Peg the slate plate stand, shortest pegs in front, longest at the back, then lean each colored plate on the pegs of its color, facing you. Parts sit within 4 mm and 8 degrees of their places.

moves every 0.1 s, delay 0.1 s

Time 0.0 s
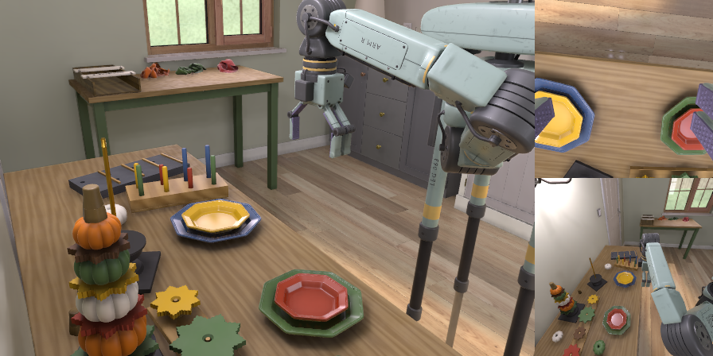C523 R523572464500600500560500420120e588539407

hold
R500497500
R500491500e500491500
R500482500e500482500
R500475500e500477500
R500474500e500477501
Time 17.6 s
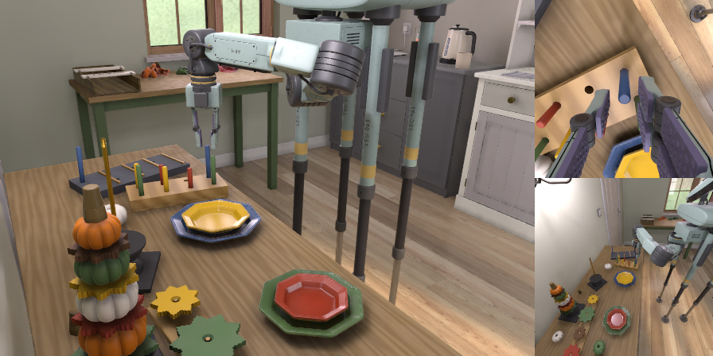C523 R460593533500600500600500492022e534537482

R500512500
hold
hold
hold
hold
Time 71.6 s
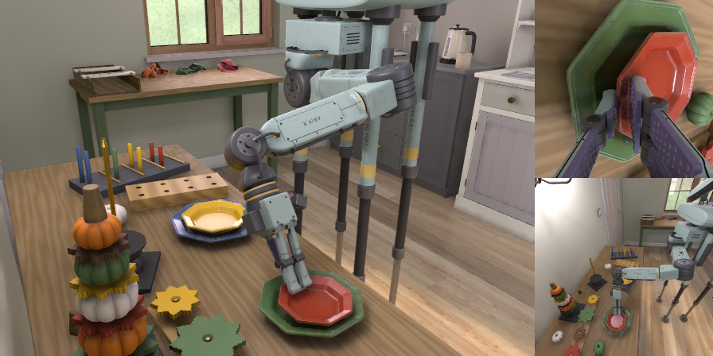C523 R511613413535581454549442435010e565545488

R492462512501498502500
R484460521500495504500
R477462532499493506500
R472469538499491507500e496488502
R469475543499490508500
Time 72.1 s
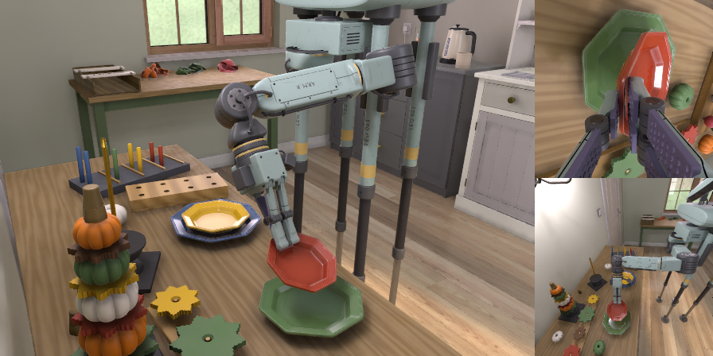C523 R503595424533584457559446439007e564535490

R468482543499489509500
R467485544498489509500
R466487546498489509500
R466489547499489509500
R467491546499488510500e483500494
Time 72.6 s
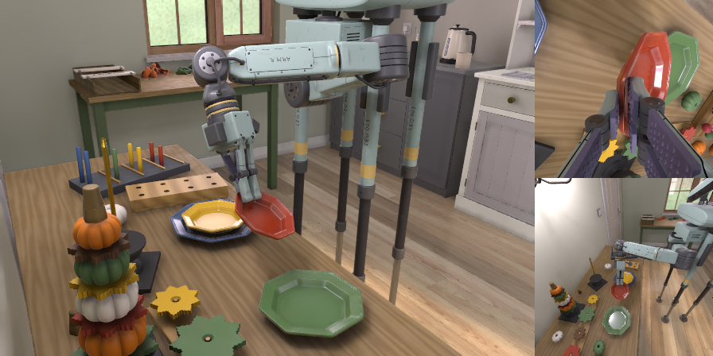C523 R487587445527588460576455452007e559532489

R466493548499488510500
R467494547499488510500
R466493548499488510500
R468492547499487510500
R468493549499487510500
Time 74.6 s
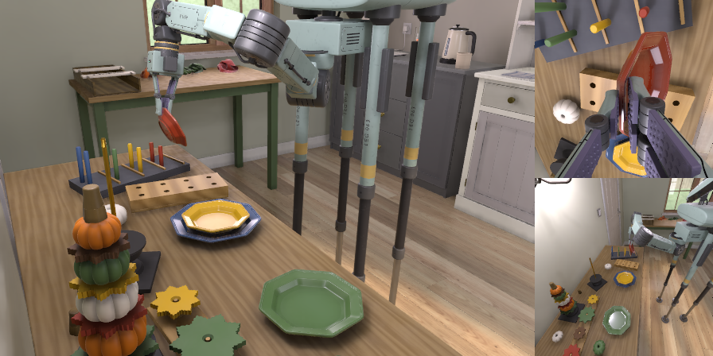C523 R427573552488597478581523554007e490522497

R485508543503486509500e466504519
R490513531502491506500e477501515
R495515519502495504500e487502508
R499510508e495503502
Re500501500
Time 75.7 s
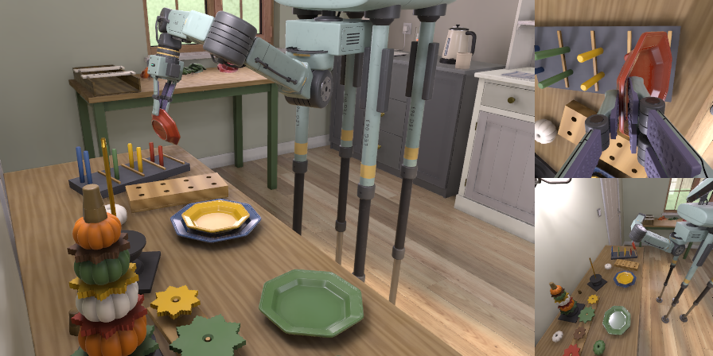C523 R422579569480596480567529568007e479524503

R501517500494500506500e491511501
R500520500495500505500
R500519499498500502500
R500514499500500499500
R501510500502500498500
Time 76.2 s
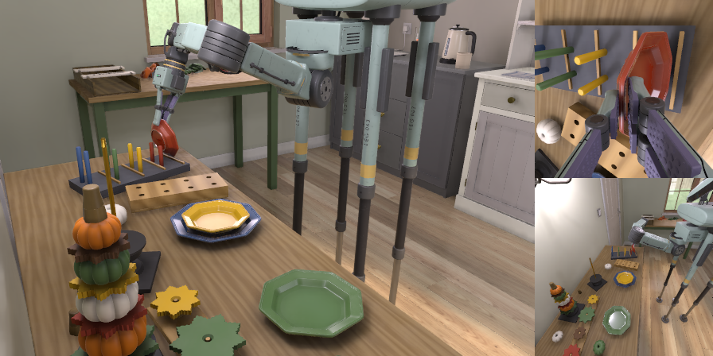C523 R422588569473592472564539566007e475529504

R501506501
hold
hold
R500499501
hold
hold
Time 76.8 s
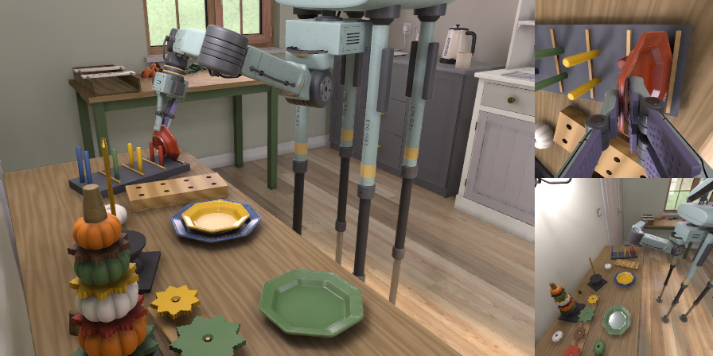C523 R422591569474593473565537567007e475530503

R500500500
R500501500
hold
hold
R500499500
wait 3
R500500500500500500514
hold
hold
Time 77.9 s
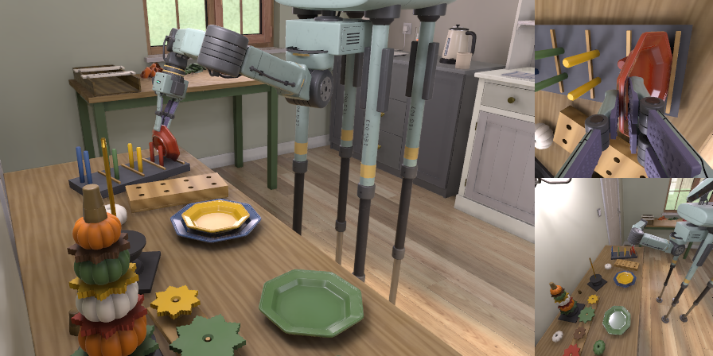C523 R422591569474593473565537567011e475530503

hold
hold
hold
R501497501
R504488504
R508477505501499500500
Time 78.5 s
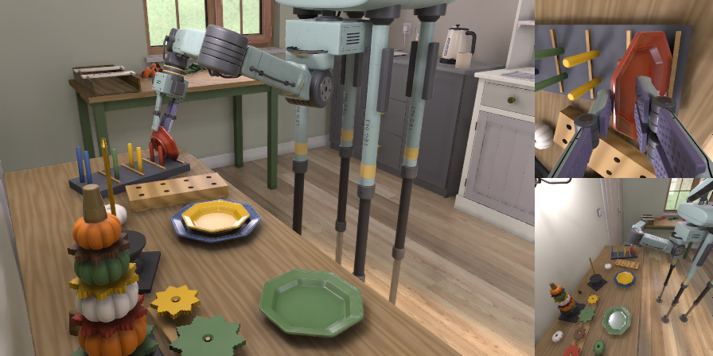C523 R422590569474593473565537567022e475529504

R512468504502497500500
R516466497503494502500
R521472484506490503500
R522483473509486504500
R521493466510484505500
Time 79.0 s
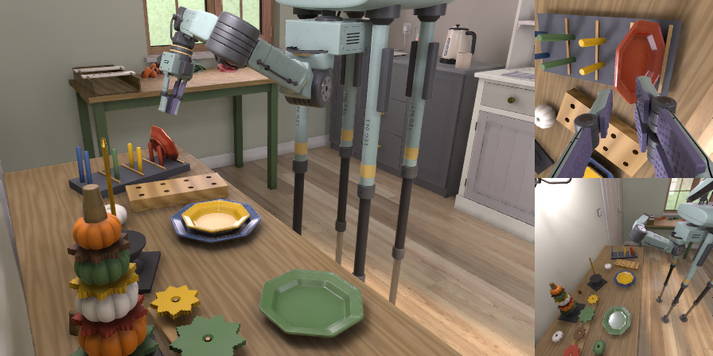C523 R429575568473593476558535574022e483524501

R519500464510484505500e545522469
R518504462511483505500
R517506462510484505500
R517508461510484505500
R517508462510484505500
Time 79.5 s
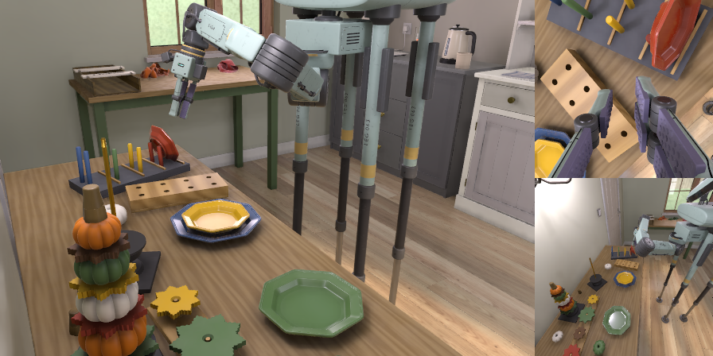C523 R439575549470594486530523593022e508535485

R517509461510483504500
R518509461510483504500
R519509462510484504500
R520509464510485503500e548535502
R521510464511484503500
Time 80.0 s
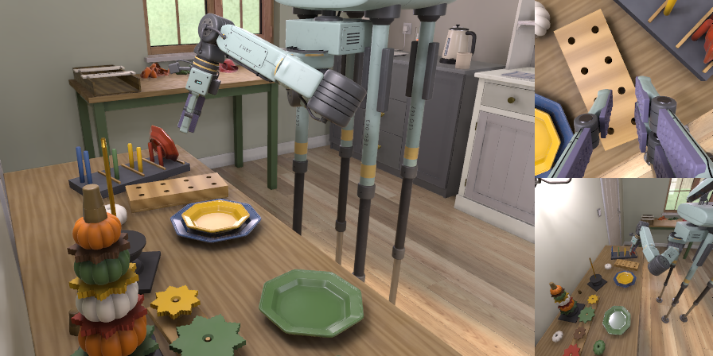C523 R450580527464593495497504600022e543556480

R521509464511483503500
R522509465511484502500
R523509465511484502500
R523509465512484502500
R524509467512485501500
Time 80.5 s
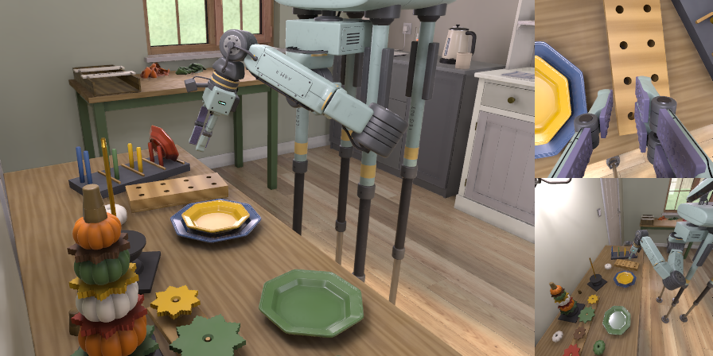C523 R462585507459591504468481593022e566573487

R525509467512485501500
R526509467512485501500
R526509468512485500500
R526509469512485500500e518517517
R526510469512485500500
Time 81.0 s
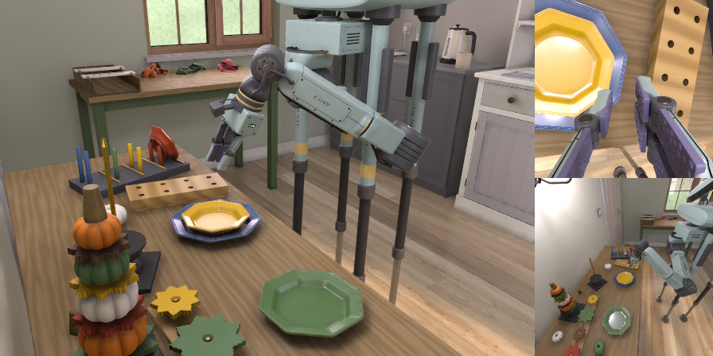C523 R475590490455588513445461574022e579584497

R526511469512485500500
R525513469512485500500
R524516469512485500500
R521519472512486500500
R517522476510488500500
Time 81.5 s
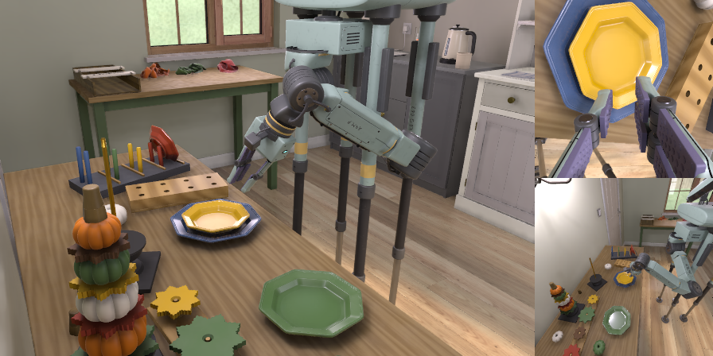C523 R488597473450584520429446545022e585591504

R509523485507491500500
R502519493503495500500
hold
R500502500
R500500500500500500500
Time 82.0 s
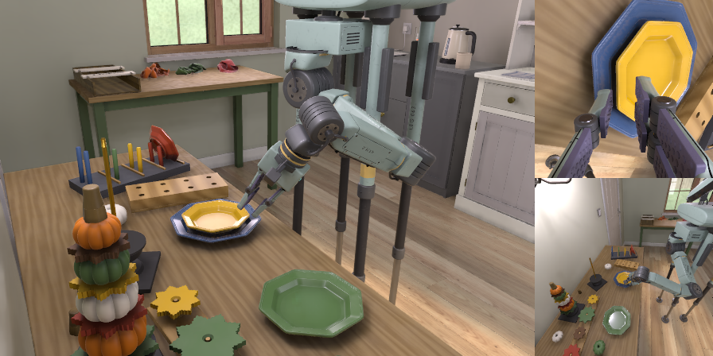C523 R492605468447582522425443532022e586595507

hold
hold
R495508503
R491515505
R489516506
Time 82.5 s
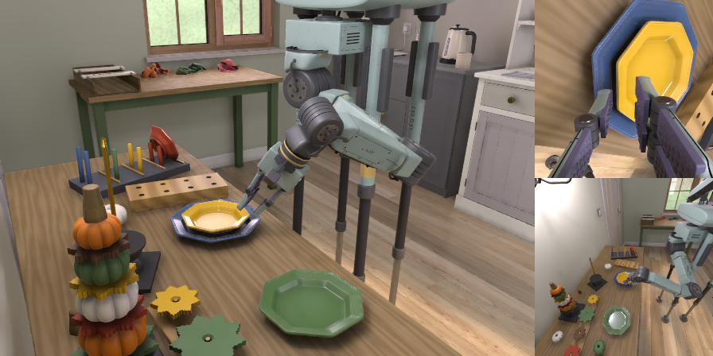C523 R490608469447582522425442532022e585597508

R489513505
R490509505
R491505504
R492504504
R492506503
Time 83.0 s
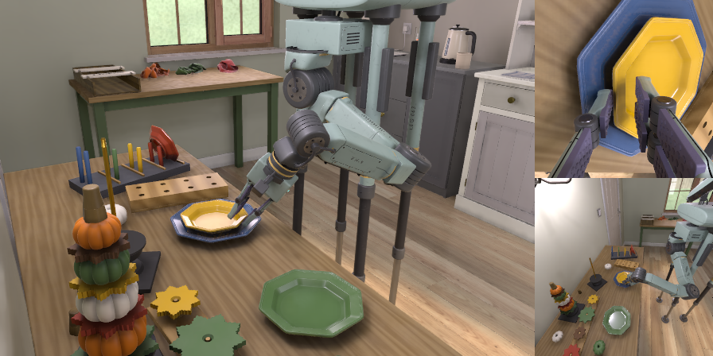C523 R486613471447582522425442532022e584599507

R492507503
R493506503
R496504502
hold
R500500500
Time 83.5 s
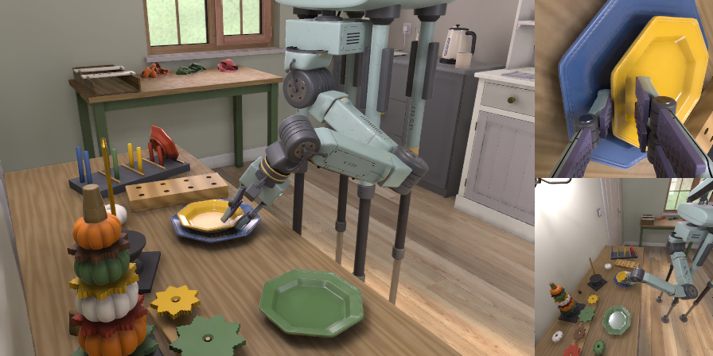C523 R482616472447582522425442532022e582601507

R500500500500500500479
hold
hold
hold
hold
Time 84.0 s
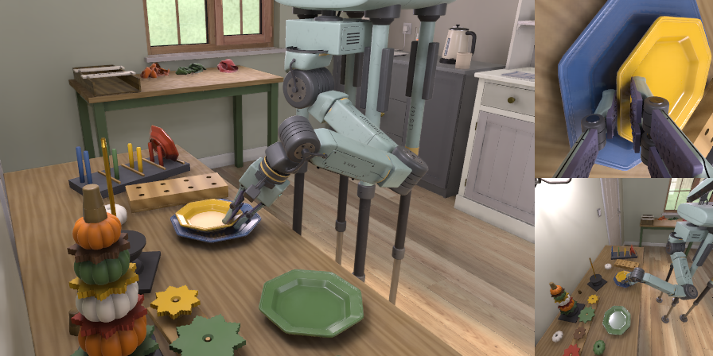C523 R482616472447582522425442532012e582601507

hold
hold
hold
hold
hold
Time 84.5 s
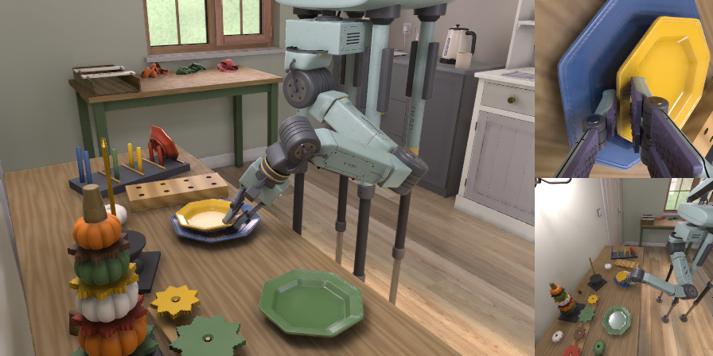C523 R482616472447581523425442532012e582601507

R500490500
R500479500e498490492
R500467502498501499500
R498461505497503499500
R490458513493508498500
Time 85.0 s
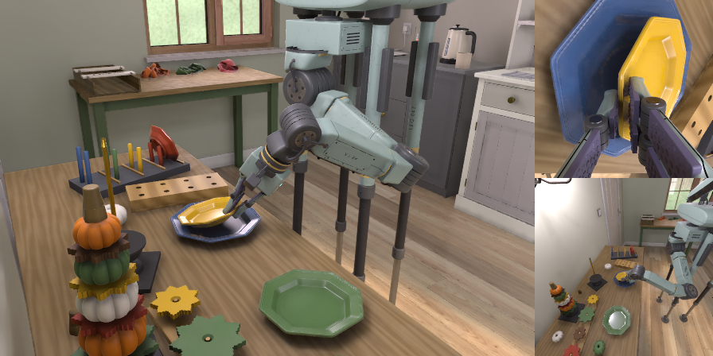C523 R482605473447582522425442533006e582595503

R482459521490513498500
R478460526488516499500
R477467526488515500500
R476473526489515500500
R476476526489515500500
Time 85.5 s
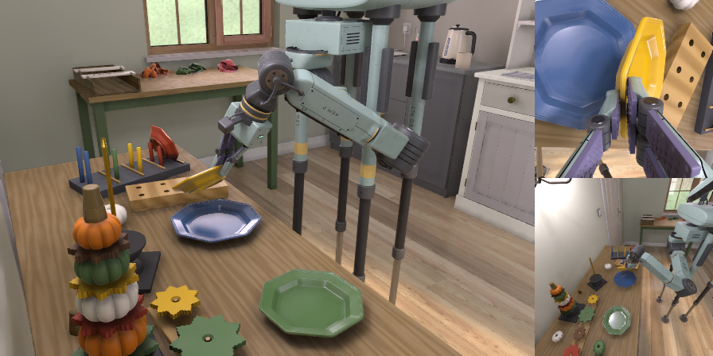C523 R472586484455588517435454561006e573578492

R476478527489516501500
R475479527489516501500
R474481527489516500500
R475482527490516499500
R475482527490516499500
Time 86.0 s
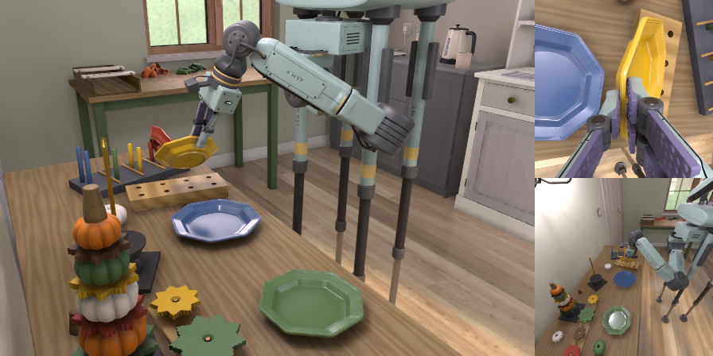C523 R459576499461591511456471585006e558564483

R476483526490516500500e463479490
R476484526490516500500
R475485527491516499500
R474485527491516498500
R475487527491517498500
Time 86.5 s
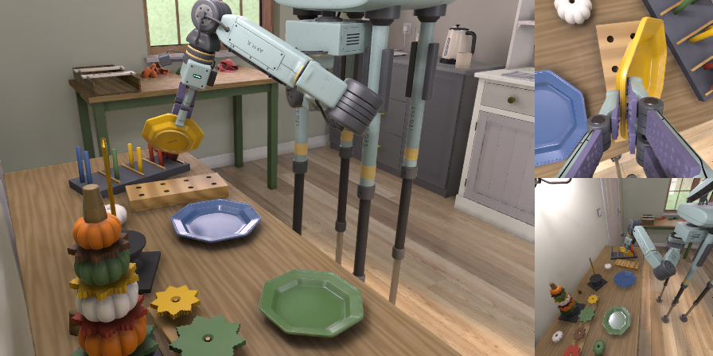C523 R445568513466594504483490598005e537550479

R475488527491517498500
R475489527491517497500
R475489527491516497500e465467509
R475490527491516497500e467464513
R475491528492517497500e464472514
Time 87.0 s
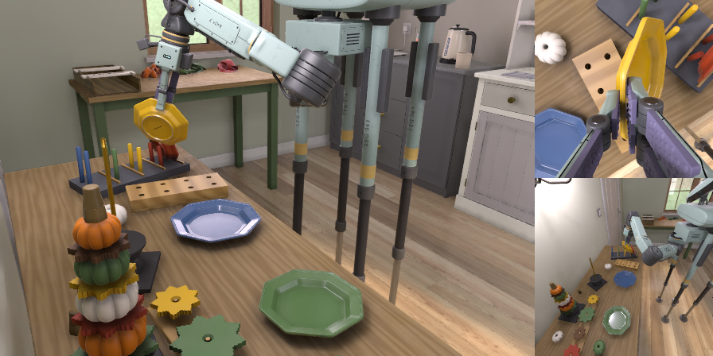C523 R432563528473596497514507599005e516534484

R476492528492517496500
R476493526492517496500
R476494527492517496500
R476496528492517496500e459493519
R476499527492517496500e459498520
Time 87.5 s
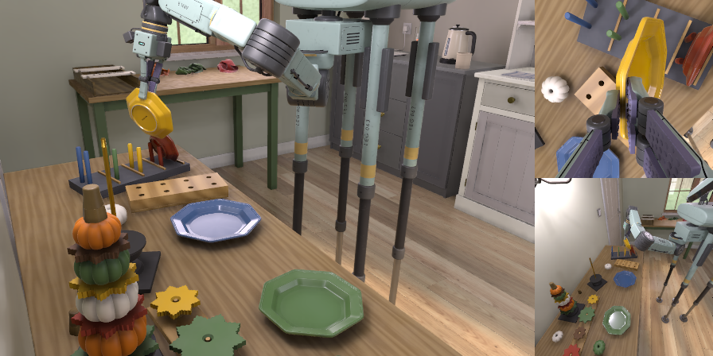C523 R420560541479597490542518589005e499526491

R477503527492517496500e462499521
R480507525493514497500
R487512520495511498500
R493515512497506499500
R498510505499503499500
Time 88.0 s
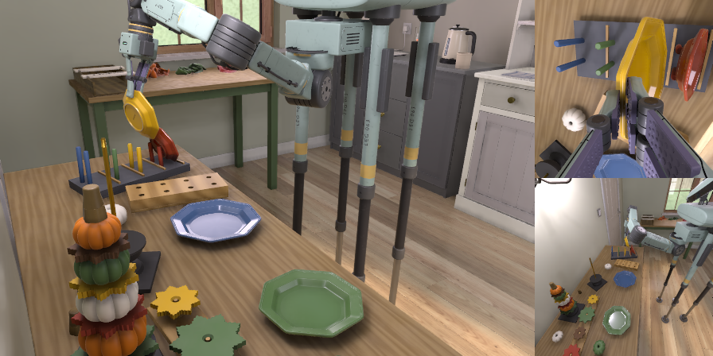C523 R408564555482597481566526570005e480526502

R500503502
hold
hold
hold
hold
R501507501499500501500
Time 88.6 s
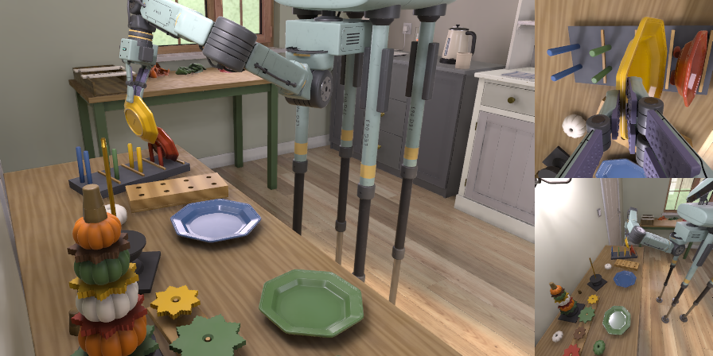C523 R408566555482597481568526569005e479526502

R502517501499500502500
R503525502498500502500
R503527502
R501525502
R500520500501499499500
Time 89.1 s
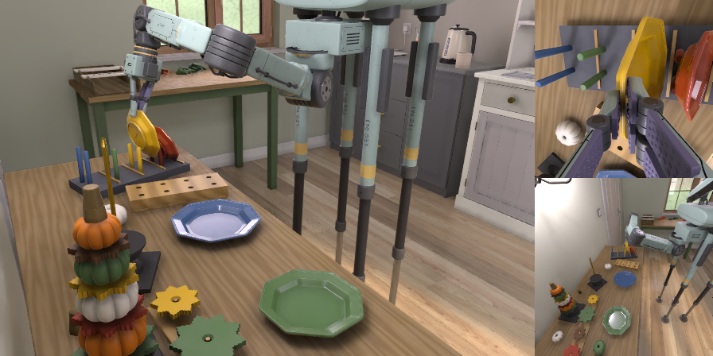C523 R409579556480596479567529568005e479531500

R500514499502500498500
R500509499502500498500
R500505500
R500503501501500499500
R501501501
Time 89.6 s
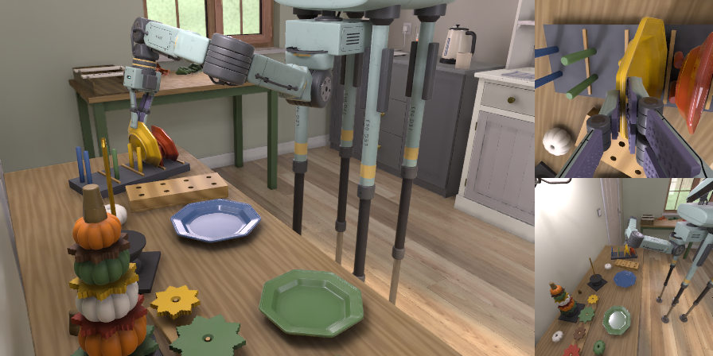C523 R409585556482597481567526569005e478534499

hold
hold
hold
R500501500500500500516
hold
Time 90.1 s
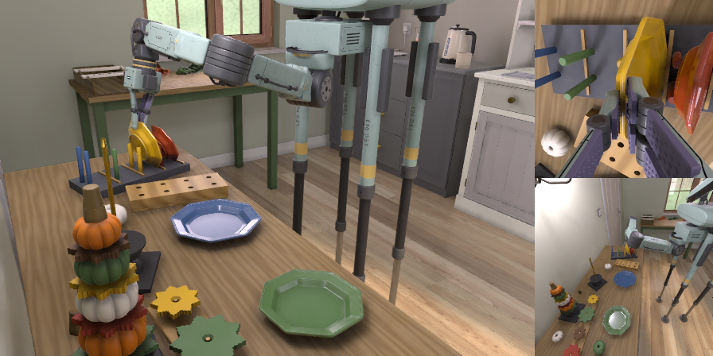C523 R409585556482597482567525570007e478534499

hold
hold
hold
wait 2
R499500500
R499500499
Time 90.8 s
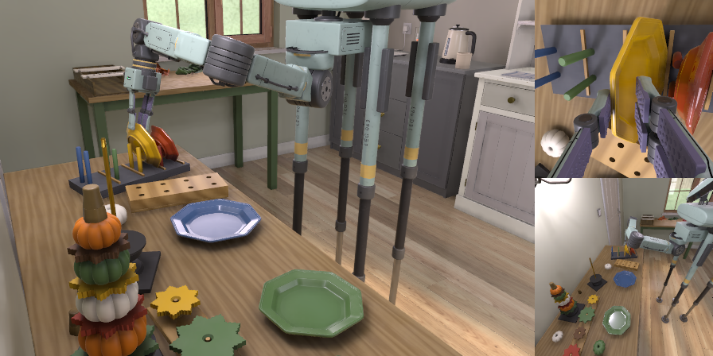C523 R409585556483597482567525569022e478534499

R499500499
R499500499
R499501499
R499501499
R499501499
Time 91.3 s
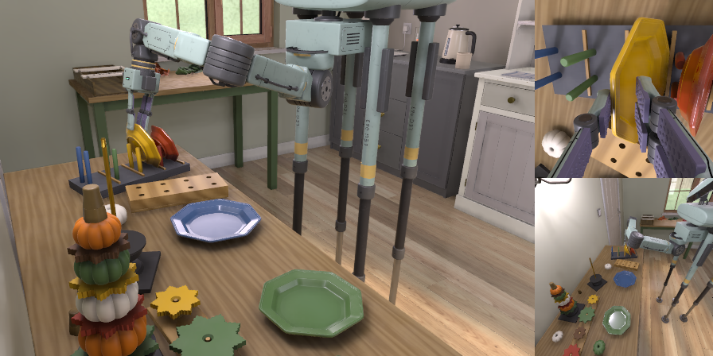C523 R408585555483597482567525569022e478534499

hold
R500500500
hold
R500500500500500500478
R501499501
R502499502
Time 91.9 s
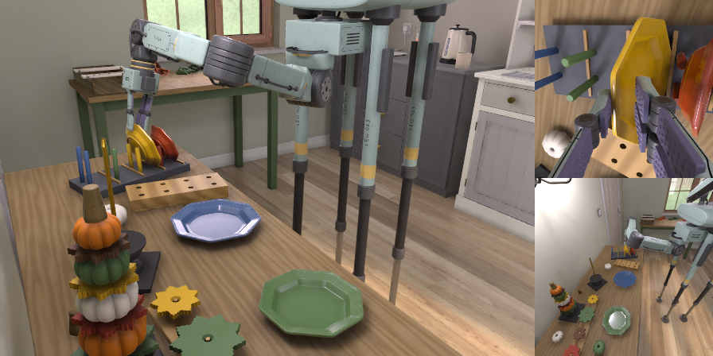C523 R408585555482597482567525569019e478535499

R503500503
R502500502
R501500501
hold
R500499500500499500500
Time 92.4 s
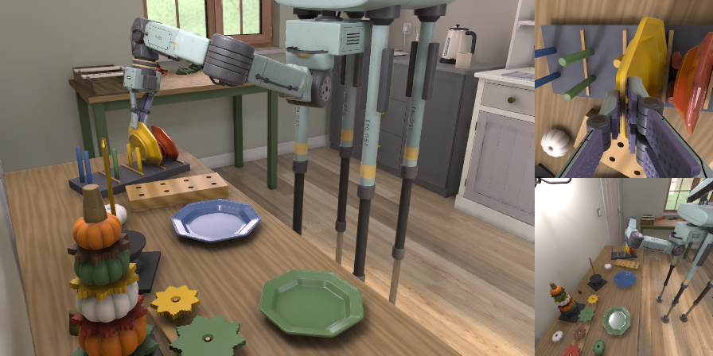C523 R409585556483597482568525569005e478534499

R500498499500498500500
R500498499499497501500
R500499499
R500500500500499500500
R500502500
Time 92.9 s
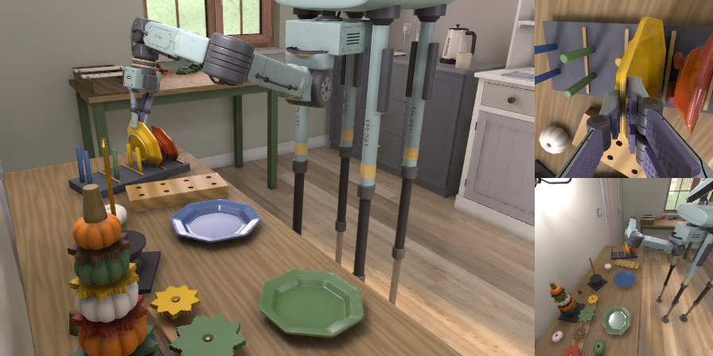C523 R409585556483597482565525572005e478534499

hold
hold
R500501500500500500516
R500500500
hold
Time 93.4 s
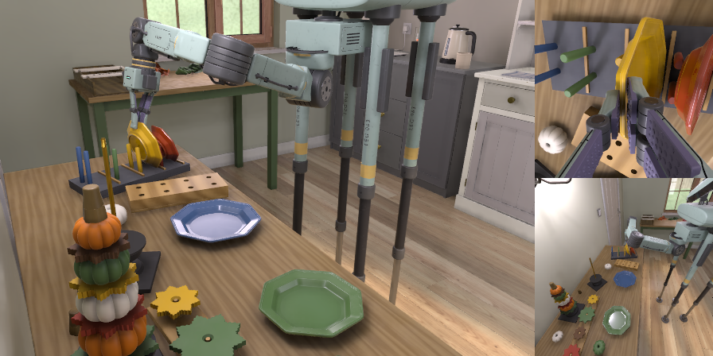C523 R409585555484597482565525572011e478534499

R499500499
hold
R499501499
R499501499
R499501498
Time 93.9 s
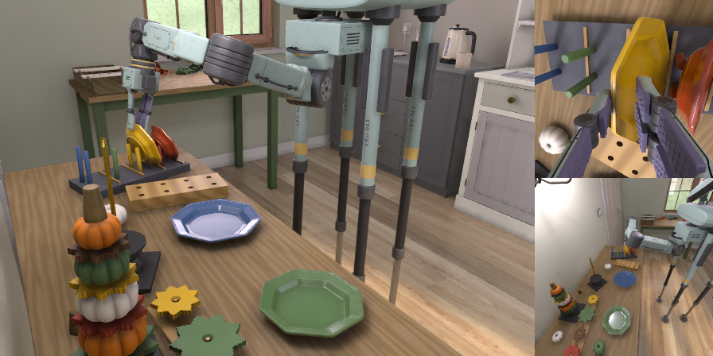C523 R408585555483597482565525572022e478534499

hold
R499500499
R499500499
hold
hold
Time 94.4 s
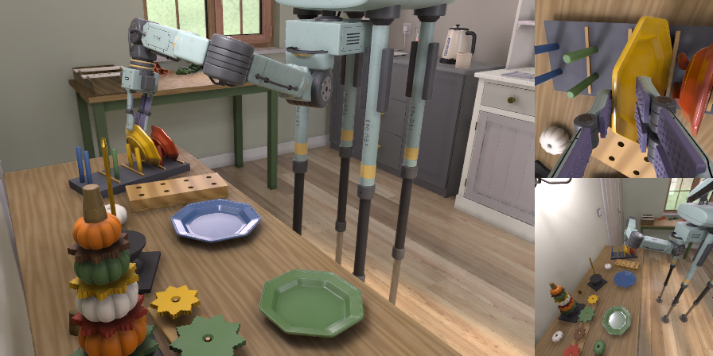C523 R408585554484597482565525572022e478534499

hold
R502490502
R503480504
R503473504500503500500
R501474502500507499508
R497482497501512497500
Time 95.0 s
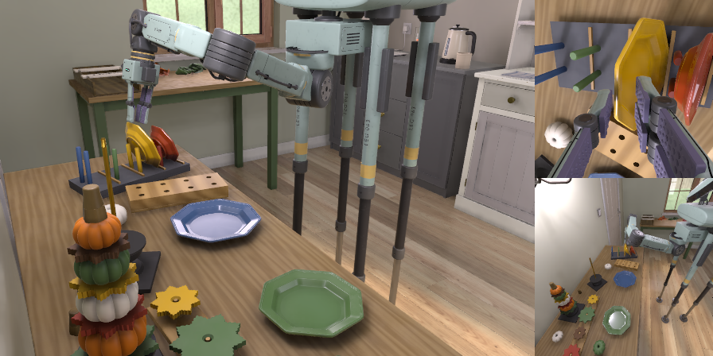C523 R409577556483597482567525570022e479530500

R493493493501516496515
R491500491501518496500
R490501491501518496511
R490501490501518496500e496512498
R491501491501519496514
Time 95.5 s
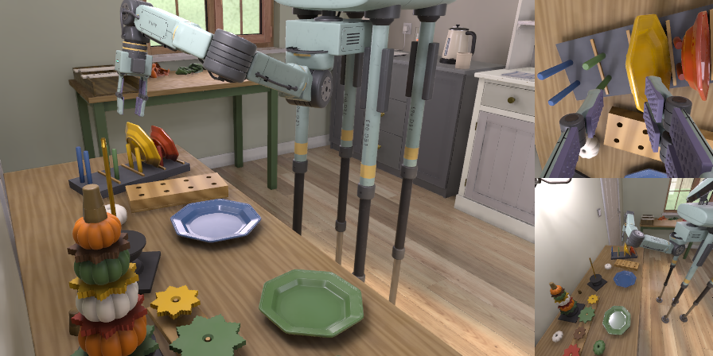C523 R405573552486598489587518547045e478534499

R491501491501519496500
R491501491501518496513
R490501491500518496500e497502501
R490501490500519496513e499493503
R491501490501518496500e499494503
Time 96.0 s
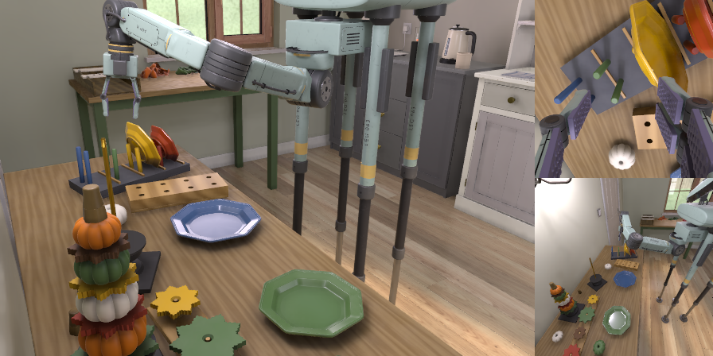C523 R400574547490599494598511518063e477537499

R491501490501518496500
R491502491501518497500
R491504492501519497500
R493506493500518497500
R494508494500518497500e496500503
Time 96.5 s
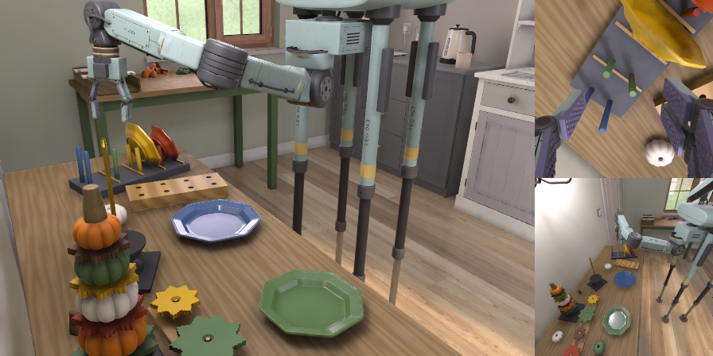C523 R395575542496600499598503481072e474538501

R495511495500519498500e500495502
R496513496500519499500e499499501
R497516497500519499500
R498518498500518499500
R499520499500517500500
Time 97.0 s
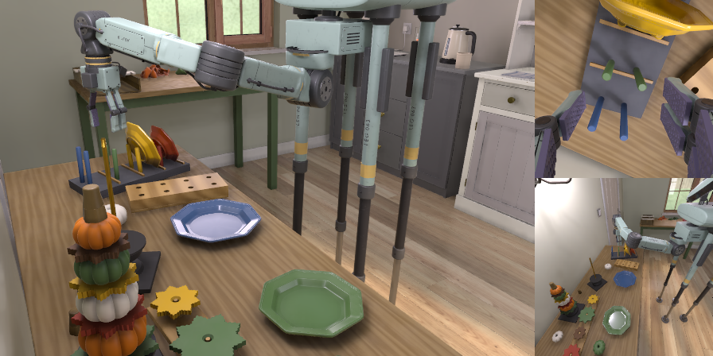C523 R393582540500600500586500448072e473539501

R500519499500516500500
R500515500500512500500
R500510500500508500500
R500505500
hold
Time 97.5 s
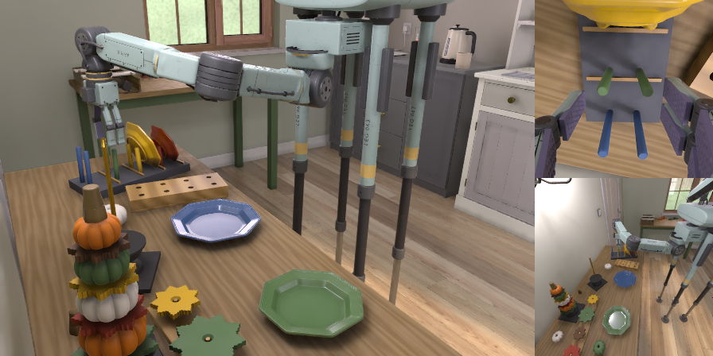C523 R393590539500600500572500430072e473544500

hold
R500511501500500500496
R501520501500500500484
R500517500
R500507499
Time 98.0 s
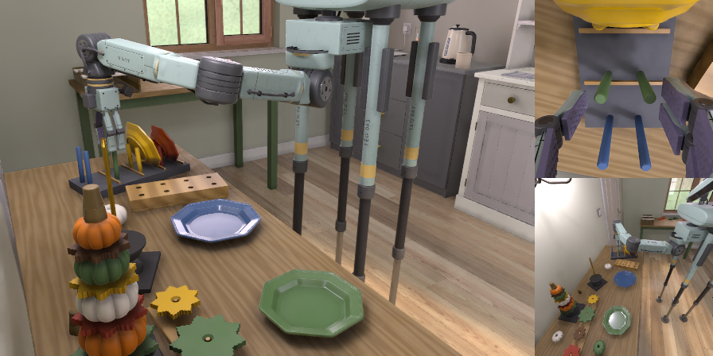C523 R393595540500600500572500430067e473546500

R500502500
hold
R500501500500500500495
R500500500
hold
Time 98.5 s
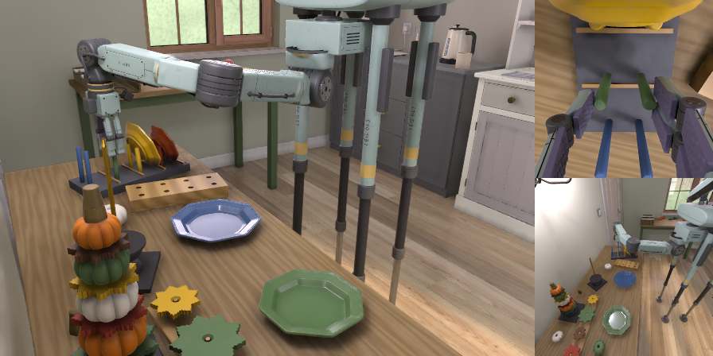C523 R393597540500600500572500430053e473547499

hold
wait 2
R499500499500500500519
hold
R500500500
hold
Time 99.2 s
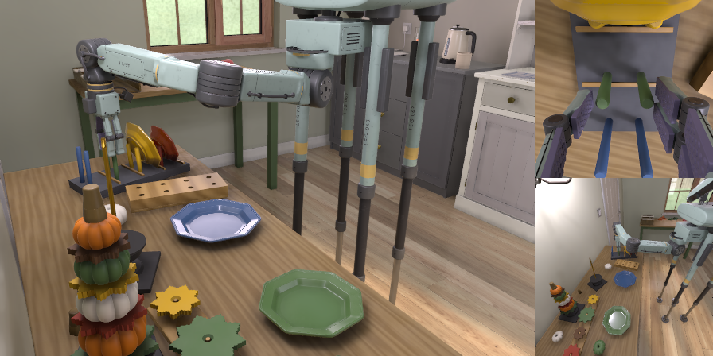C523 R393597539500600500572500430066e473547499

hold
hold
R500495500
R500486500
R497477497
R493472493
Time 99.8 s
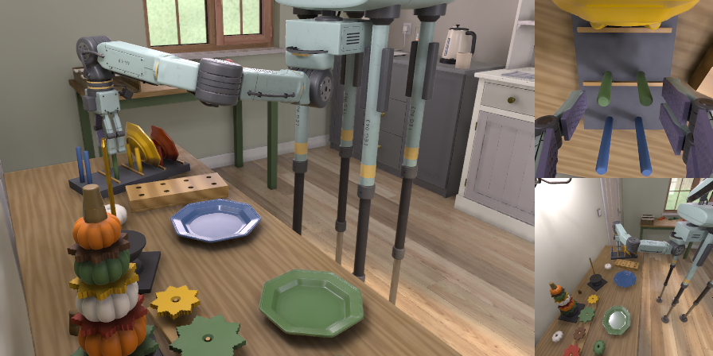C523 R393594540500600500572500430071e473545500

R485476485
R476488476
R473502472
R476512475500500500500
R485518484
